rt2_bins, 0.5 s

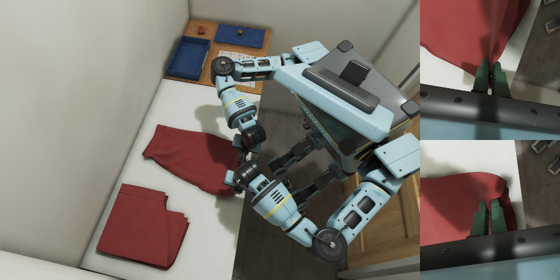R 400 -112 61, -2 -29 -96, -79 59 -16, 7. L 507 30 63, 5 -22 -98, -78 60 -17, 7. Base. Camera 757 350 1059, -21 -48 -85, -92 40 0

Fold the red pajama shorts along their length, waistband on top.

0 139 128 128 128 128 128 252 138 128 128 128 128 128 241 116 129 128
